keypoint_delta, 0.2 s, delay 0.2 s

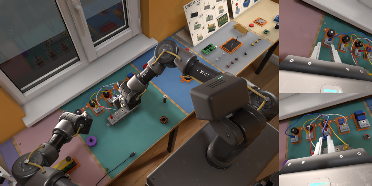R -178 995 646, -45 70 55, 77 0 64, 13. L -376 999 512, -40 77 50, 69 -10 71, 30. Base. Camera 1130, -4 83 56, 100 5 0

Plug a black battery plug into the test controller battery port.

R510506486511501509491501493 L499445443521516486539529475 B500500500
